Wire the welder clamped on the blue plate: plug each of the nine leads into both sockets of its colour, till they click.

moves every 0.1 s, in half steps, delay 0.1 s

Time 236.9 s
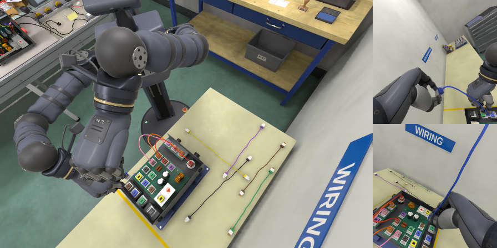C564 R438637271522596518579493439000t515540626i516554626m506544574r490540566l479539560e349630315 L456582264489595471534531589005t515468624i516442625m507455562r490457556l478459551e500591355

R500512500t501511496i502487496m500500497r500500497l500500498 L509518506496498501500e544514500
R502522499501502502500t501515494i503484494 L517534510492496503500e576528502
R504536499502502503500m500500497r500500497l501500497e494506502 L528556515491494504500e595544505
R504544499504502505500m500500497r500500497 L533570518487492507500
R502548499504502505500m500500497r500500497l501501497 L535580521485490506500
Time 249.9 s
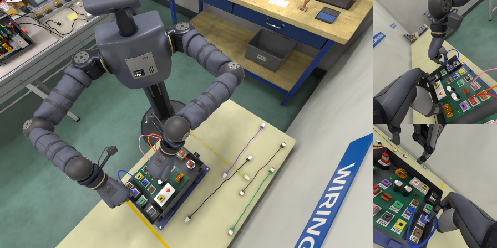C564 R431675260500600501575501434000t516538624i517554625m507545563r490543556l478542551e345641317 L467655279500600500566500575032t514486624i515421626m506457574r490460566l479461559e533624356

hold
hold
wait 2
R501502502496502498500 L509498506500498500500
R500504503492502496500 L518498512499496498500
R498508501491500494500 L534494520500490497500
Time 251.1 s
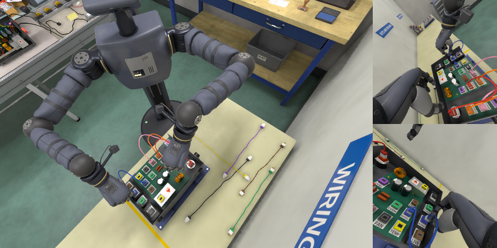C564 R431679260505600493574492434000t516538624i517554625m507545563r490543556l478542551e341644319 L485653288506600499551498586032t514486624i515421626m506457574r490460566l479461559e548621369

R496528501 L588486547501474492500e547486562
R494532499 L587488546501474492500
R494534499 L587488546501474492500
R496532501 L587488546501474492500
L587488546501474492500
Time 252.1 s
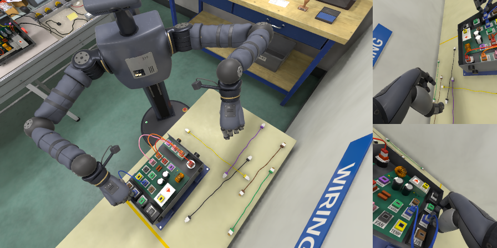C564 R431680260505600493574491434000t516538624i517554625m507545563r490543556l478542551e341645320 L533648315519598505503494600032t514486624i515421626m506457574r490460566l479461559e567621403

R500494500 L567556538500472490500
L563566536499472491500
L562572534499470491500
L563572536500470490500
L563572536500472490500e505520534
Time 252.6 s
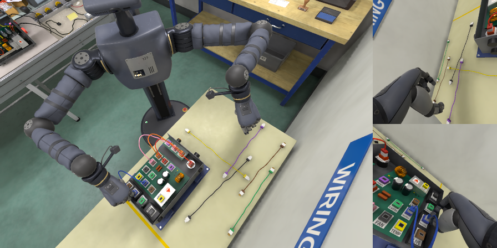C564 R431680260505600493574492434000t516538624i517554625m507545563r490543556l478542551e341644319 L551665325525596511476496597032t514486624i515421626m506457574r490460566l479461559e570628415

L562572534499472491500e504516536
L562572534499470491500
L563572536500470490500
L565572535501472492500
L563572533499472491500
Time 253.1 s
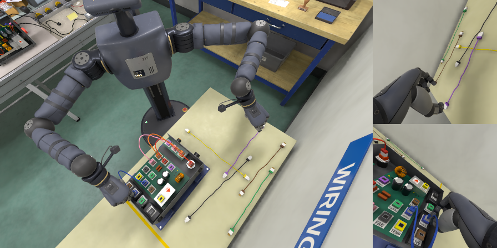C564 R431680260505600493574492434000t516538624i518554625m507545563r490543556l478542551e341645319 L569685334529594518450499586032t514486624i515421626m506457574r490460566l479461559e571634423

L562572534499472491500
L559568534499472491500
L550558528500476493500
L538546522501482494500
L526530516499488496500
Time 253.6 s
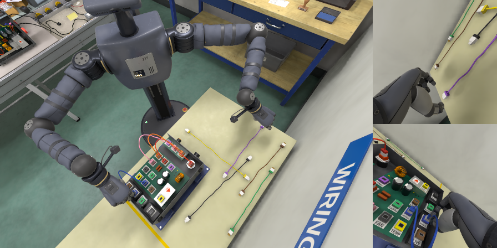C564 R431680260505600493574492434000t516538624i518554625m507545563r490543556l478542551e341645319 L584703343530592525430503572032t514486624i515421626m506457574r490460566l479461559e571638424

L514518509499492496500
L506506505
hold
hold
hold
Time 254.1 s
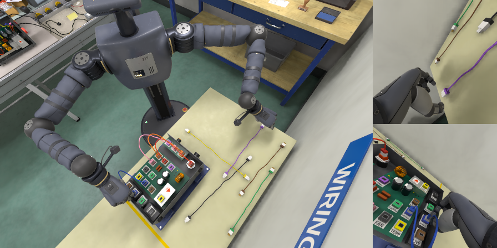C564 R431680260505600493574492434000t516538624i518553625m507545563r490543556l478542551e341645319 L587707344531591527427505568032t514486624i515421626m506457574r490460566l479461559e571639424

L500500500
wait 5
R498492501
hold
hold
hold
Rt500508497i500491497m500500501r500499501 L500504503t501491500i501509500
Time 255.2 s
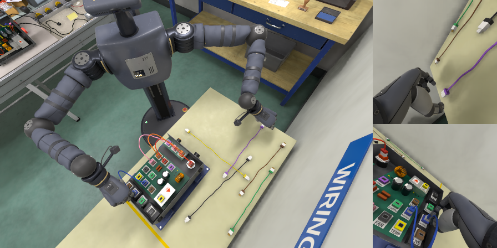C564 R431680260505600493574492434000t516538624i518554625m507545563r490543556l478542551e341645319 L587707344531591527427505568032t514486624i515421626m506457574r490460566l479461559e571639424

Rt500501499i499499499m500499505r500498503l500500502 L500508503t501488500i501513500
R500492503t499493500i498509500m500497507r500499505l501497505 L501516502t500488500i500513500
R498490501t500491500i499512500m499499509r500499506l501497506 L501524502t500490500i501514500e501496494
R496486498t500491501i499511501r500499504l501498506 L501524502t500490500i500507500
R493478493t500495501r500500502 L500520500t500494500i500505499
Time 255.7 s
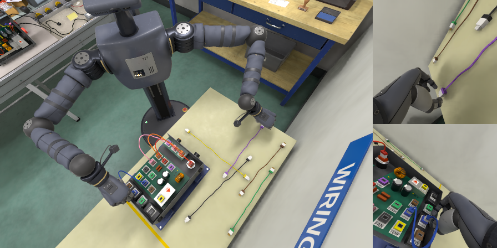C564 R430678260505600493574491434006t515531624i516562625m506543572r490541562l479539557e341643319 L588711345531591527427505568008t515471624i516439626m506456574r490460566l479461559e571639423

R490462490i499502500r500500502 L500516500t500497499i500507498m500500499
R489444488m500500501r500500502 L500508500t501494498i502512497m500500497r500500497l500500498
R493426490r500500502e504462495 L501506502t502490497i502514496
R495414494t500501500 Li502512496m500500497r500500497l501500497
R495404494r500499501 Lt503489497i502512496m500500497r500500497
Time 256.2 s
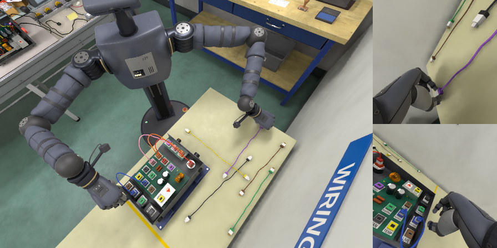C564 R428663258505600493574491434012t515528625i515565625m506543574r490541565l479539559e342636318 L588713344531591527427505568004t514468624i516442626m506456571r490460563l479461557e571640422

R497402492 Lm500500497r500500497l501499498
R496410491 Lm500500497r500500497l500500498
R493424490
R494446492 Lm500500497r500499497l500500498
R495468494
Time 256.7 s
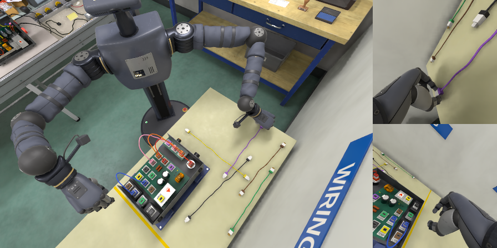C564 R426639255505600493574492434011t515528625i515565625m506543574r490540566l479539559e347627316 L588713344531591527427505568004t514468624i516442626m506456567r490460559l479461554e571640422

R498486497 Lm500500497l500499498
R502496499 Lt503489497m500500497r499499498
hold
hold
Lm500499499r500498499l500499499
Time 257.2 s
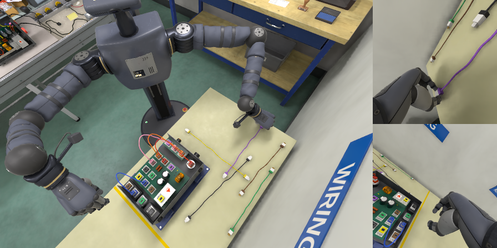C564 R426636255505600493574492434011t515528625i515565625m506543574r490540566l479539559e348626316 L588713344531591527427505568005t514468624i516442626m506455563r490457556l478459551e571640422

hold
R502502499
R502504496
hold
R502502499
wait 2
R506500508502500499500 L501502502
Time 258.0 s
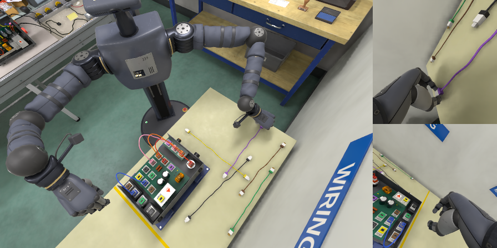C564 R426637255505600493574492434011t515528625i515565625m506543574r490540566l479539559e348626316 L588713344531591527427505568005t514468624i516442626m506455562r490457556l478458551e571640422

R512500521503500498500 L500496503
R522500541509500496500 L499486498
R530500559513500493500e492498503 L495474494498502501500
R537500575515500494500e492498503 L491464487498504501500
R541500584519498492500e500498500 L487456482497506502500
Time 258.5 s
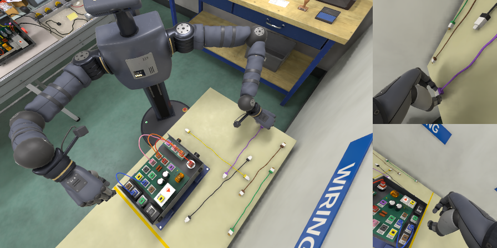C564 R432637265509600500574493433011t515528625i515565625m506543574r490540566l479539559e347626316 L587709344531591526428505569005t515468624i516442626m506455562r490457556l478458551e571638423

R545500586520498490500 L481450474498510504500t502488496i502511496
R546500585519498492500 L479444468498512504500
R542500578517498493500 L476434460495514504500
R534500567514500492500 L471430457495516504500
R524500547511500495500 L467426450495518506500
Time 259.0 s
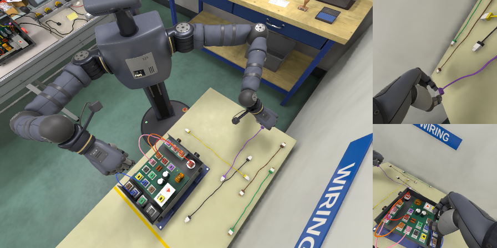C564 R444637288516597516575499433011t515528625i515565625m506543574r490540566l479539559e348627316 L582694335530593520435505576005t516468624i516442626m506455562r490457556l478458551e571635421

R514500527508500497500 L463422445495520506500
R505500511 L462424441492522506500
L461426439492522506500e495474466
L461424439493522507500
L460424438493522507500
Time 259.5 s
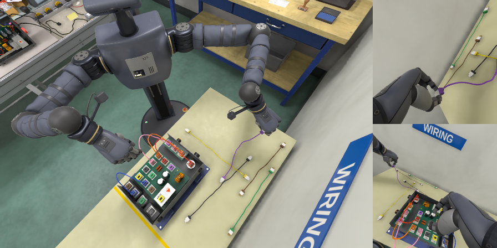C564 R446637294518596520574500433011t515528625i515565625m506543574r490540566l479539559e349627316 L571673319528596508451507587005t516468624i516442626m506455562r490457556l478458551e570629413

L460426438493522507500
L461426439492522506500
L462424444492522506500
L464420447492522506500t501489497
L466418453495520506500e484470464
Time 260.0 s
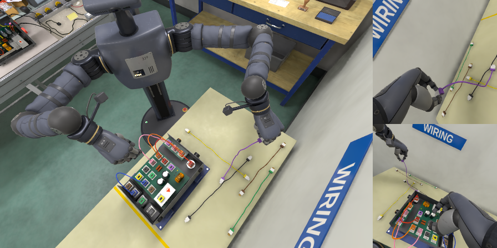C564 R446637293518596520574500433011t515528625i515565625m506543574r490540566l479539559e349627316 L560653302522597497470510595005t516468624i516442626m506455562r490457556l478458551e567623401

L468416459495520506500e481462464
L471414467494518505500
L474410474494518505500
L477406482494516505500
L478404486494516505500
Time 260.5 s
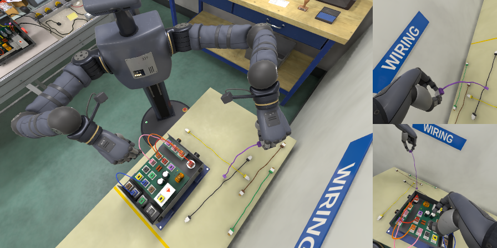C564 R446637293518596520574500433011t515528625i515565625m506543574r490540566l479539559e349627316 L552629292516598488487514598005t516468624i516442626m506455562r490457556l478458551e562614392

L478402494495514504500
L482400498496514505500e474454482
L485396503496514505500
L485396506495512504500
L477402506495512504500
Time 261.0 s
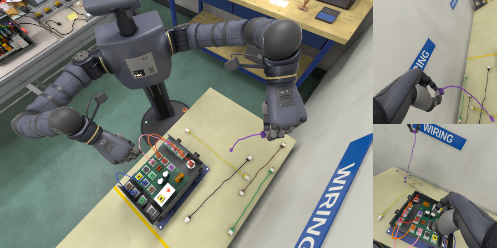C564 R446637293518596520574500433011t515528625i515565625m506543574r490540566l479539559e349627315 L547601291509598482499518598005t516468624i516442626m506455562r490457556l478458551e555603387

L471412508495514504500
L464422511495514504500
L456428514495512504500
L446438517497512502500e472462495
L438448517498512504500e477468499
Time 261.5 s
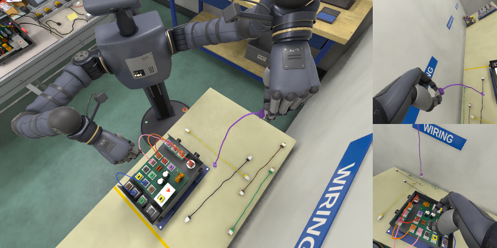C564 R446637293518596520574500433011t515528625i515565625m506543574r490540566l479539559e349627315 L537579294503597477511522597005t516468624i516442626m506455562r490457556l478458551e546592383

L430460519496512505500t500488497e484478499
L421470520496514505500
L412480524495514504500
L405484526495512504500
L405490526496512505500
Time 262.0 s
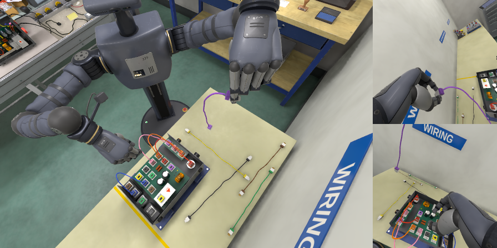C564 R446637293518596520574500433011t515528625i515565625m506543574r490540566l479539559e349627316 L515570299497596474522526594005t515468624i516442626m506455562r490457556l478458551e543589383

L409494524498512504500
L419496521498512504500e492490499
L428496520498510504500
L438496517497508502500
L446496514497508502500
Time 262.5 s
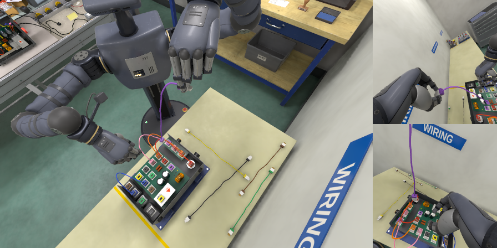C564 R446637293518596520574500433011t515528625i515565625m506543574r490540566l479539559e349627316 L492569305492596472530529591005t515468624i516442626m506455562r490457556l478458551e541587382

L458496510
L467498509500504503500
L477498506
L488500504500502500500
L497500502500502500500
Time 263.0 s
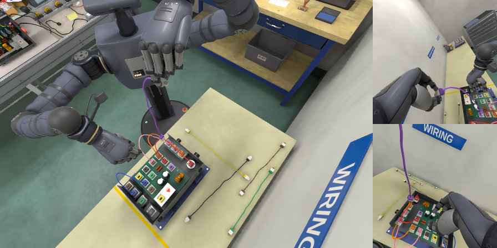C564 R446637293518596520574500433011t515528625i515565625m506543574r490540566l479539559e349627316 L483568308489595471533531589005t515468624i516442626m506455562r490457556l478458551e539586381

hold
hold
hold
hold
hold
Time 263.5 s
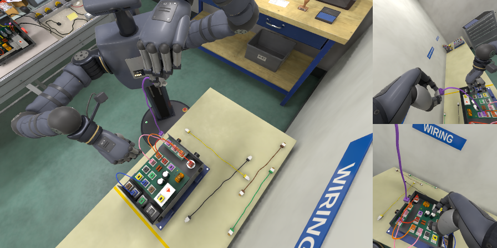C564 R446637293518596520574500433011t515528625i515565625m506543574r490540566l479539559e349627316 L482568308489595471534531589005t515468624i516442626m506455562r490457556l478458551e539586381

hold
R500498503
hold
hold
R500500500
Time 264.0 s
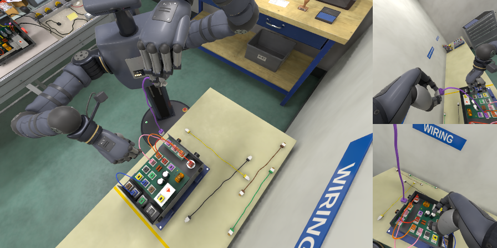C564 R446637294518596520574500433011t515528625i515565625m506543574r490540566l479539559e349627316 L482568308489595471534531589005t515468624i516442626m506455562r490457556l478458551e539586381

hold
hold
hold
hold
hold
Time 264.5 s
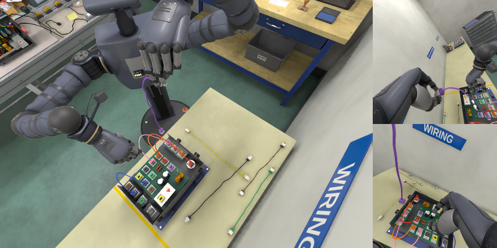C564 R446637294518596520574500433011t515528625i515565625m506543574r490540566l479539559e349627316 L483568308489595471534531589005t515468624i516442626m506455562r490457556l478458551e539586381

hold
hold
hold
hold
hold
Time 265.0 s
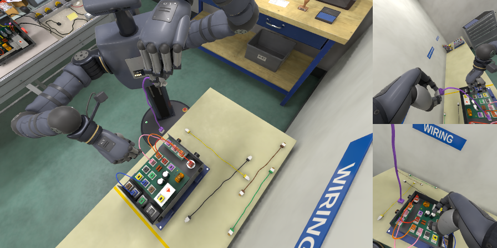C564 R446637294518596520574500433011t515528625i515565625m506543574r490540566l479539559e349627316 L482568308489595471534531589005t515468624i516442626m506455562r490457556l478458551e539586381

hold
hold
R507500507499498498500
R514502517
R527504527499496498500
R538506539499494498500
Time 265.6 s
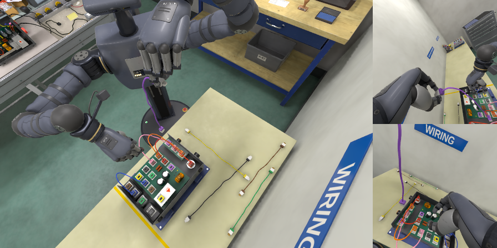C564 R449637297519596520576499435011t515528625i515565625m506543574r490540566l479539559e350627315 L482568308489595471534531589005t515468624i516442626m506455562r490457556l478458551e539586381

R546506546498494497500 Lt502488496
R547506548498494497500
R544506547499494496500e524492492
R542506544499494496500
R534502537
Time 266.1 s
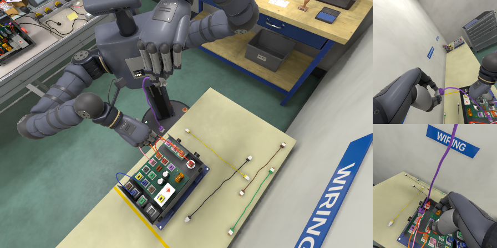C564 R462639309521596519579495439011t515528625i515565625m506543574r490540566l479539559e358626312 L482568308489595471534531589005t515468624i516442626m506455562r490457556l478458551e539586381

R525500528499498498500
R514500517
R507500510
hold
hold
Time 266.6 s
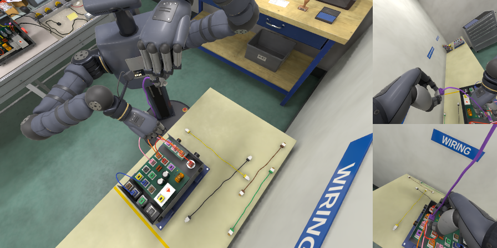C564 R466639314521596519580494440011t515528625i515565625m506543574r490540566l479539559e361625312 L482568308489595471534531589005t515468624i516442626m506455562r490457556l478458551e539586381

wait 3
R500500500500498500500t500506500i500496500
R503502500501498502500
Rt500506500i501495500
R503502500500498503500t500506500i501495500
Rt500505499i501495500
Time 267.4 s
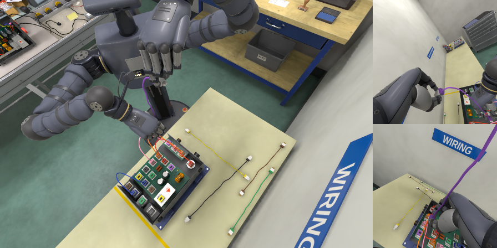C564 R466640314520596520581496441001t515536625i516560625m506543574r490540566l479539559e362625311 L483568308489595471534531589005t515468624i516442626m506455562r490457556l478458551e539586381

Rt500505499i500495500
R500500500t500505500i500495500
Ri500495500
Rt500505500i501494499
Rt500507499i501493498
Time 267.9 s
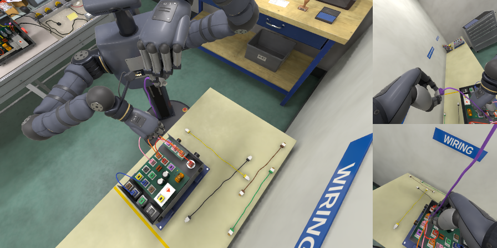C564 R466640314519596520581496441000t515540625i516555626m506543574r490540566l479539559e362625311 L482568308489595471534531589005t515468624i516442626m506455562r490457556l478458551e539586381

Ri501493498
R500502500t500505498i501495498 L501502502
R500506500t501509497i502490497m500500498r500500499l500500499 L508512504498498501500
R500512503501502502500t501513495i503485495m500500497r500500497l500500497 L515526507494496502500
R502522503502502503500t501514495m500500497l501500497 L527544513492494503500
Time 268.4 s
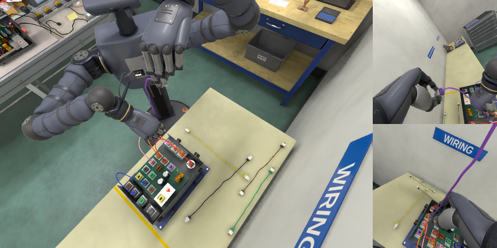C564 R466641314519596520580496441000t516541625i517554626m506543573r490540564l479539558e362626311 L484571308489594469532533589005t515468624i516442626m506455562r490457556l478458551e542589382

R502530503502502503500m500500497r500500497 L536558519489494505500
R502534503502504503500m500500497r500500497l501501497 L541568520486492505500e564554548
R501536504504504505500m500500497 L542572521486492505500
R501536504504504505500m500500497r500500497l500500498 L542574524487492507500
R501536504502504503500m500500497r500500497l500500498 L541574522487492507500
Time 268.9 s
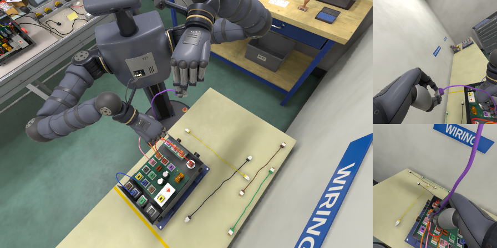C564 R466650315516596522579501438000t517541625i518553626m506543568r491540560l479540554e363630311 L495589313487589457524545586005t515468624i516442626m506455562r490457556l478458551e559604394

R501538504502502503500m501500497 L542574521488490504500
R501538504502502503500m501500497r499501498l500501498 L542574521488490504500
R501536504502504503500 L542574521486492505500
R501536504504504505500m500501498r500501499l500501499 L542574521486492505500e527554582
R502536503504504505500r500501499l500501499 L544574520486492505500e519550585
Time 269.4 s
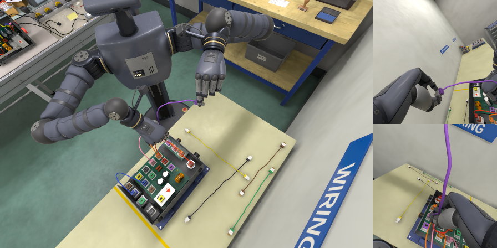C564 R467661316513596524577506436000t517541625i518553626m507544564r490541557l479541552e363634311 L506609319487582444514557581005t515468624i516442626m506455562r490457556l478458551e569621414

R501536502502504503500 L541572520489492505500e512544582
R498538501502502503500r500502499 L534562517491492504500
R497536500 L525546514492494503500
R495532496501502502500 L513528508494496502500
R493528493 L507514503
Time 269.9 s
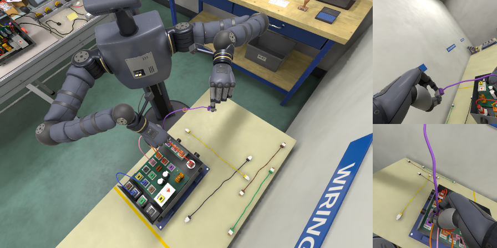C564 R466670316511596526575509434000t517541625i518553626m507545563r490543556l478541551e363639311 L515623322488576436507564576005t515468624i516442626m506455562r490457556l478458551e571629430

R493518493e490504503 L503506500
R495510496e494500502
Re496502501
R500502500
hold
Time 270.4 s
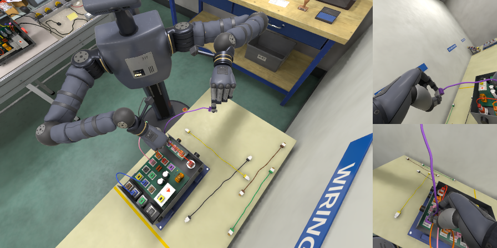C564 R465673315511596526575509434000t517541625i518553626m507545563r490543556l478541551e362640311 L515624323488576436507565576005t515468624i516442626m506455562r490457556l478458551e571629431

hold
hold
R499500498503498500500
R499502498506494501500
R499506496510492503500
R500508493512490503500
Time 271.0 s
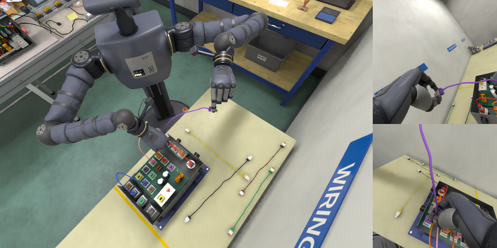C564 R465674315510595529576512437000t517541625i518553626m507545563r490543556l478541551e362640311 L515624323488576436507565576005t515468624i516442626m506455562r490457556l478458551e571629431

R501510494511490505500
R500512497507492503500
R499514498
R499514498
R497516500501500502500i501487495
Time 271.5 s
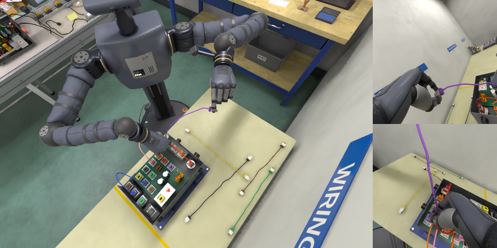C564 R465676314506593536580517443000t517541625i518553626m507545563r490543556l478541551e363642311 L515624323488576436507565576005t515468624i516442626m506455562r490457556l478458551e571629431

R497520502
R497522502
R495522504
hold
R495522504
